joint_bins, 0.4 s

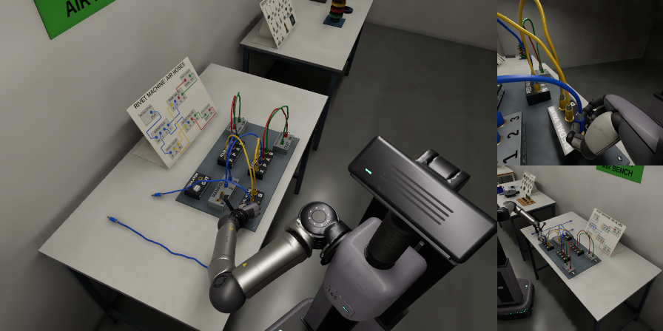R joints 81 -3 -54 124 52 -27 141, 48 -474 58, -31 -68 -67, -92 40 3, 2, tips 17 30 89, 15 49 91, 6 38 53, -8 36 47. Torso joints 821. Base. Camera 511 87 1118, -41 -51 -76, -80 59 4

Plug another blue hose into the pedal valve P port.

128 129 122 126 124 116 132 0 127 109 140 123 146 144 128 128 128 128 128 128 128 128 128 128
